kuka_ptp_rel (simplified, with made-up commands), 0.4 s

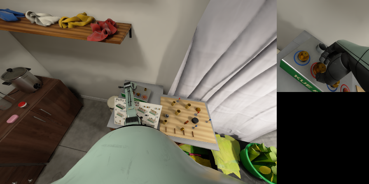R joints -4 26 67 -16 -60 28, 757 41 892, 0 -1 -100, 94 -33 0, 41, tips 19 26 148, 31 86 150, 8 86 150, -13 48 78. Torso joints 774. Base. Camera 104 30 1747, 60 -6 -80, -7 -100 2

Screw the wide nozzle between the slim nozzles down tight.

PTP_REL {A1 5.37, A2 0.08, A3 -0.28, A4 20.55, A5 2.92, A6 -34.48}
GRIP(40.8)
SET_ring({ring_x 0.0, ring_y 0.0, ring_z 1.0})
